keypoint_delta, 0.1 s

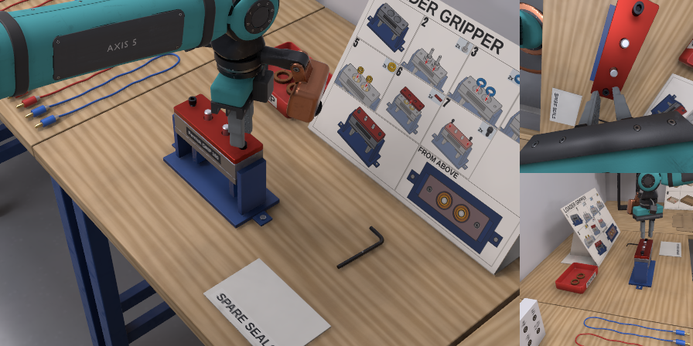R -29 805 913, 0 100 0, 33 0 95, 24. Camera 956, 0 70 72, 100 0 0

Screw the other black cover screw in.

R489492512521500500480499504
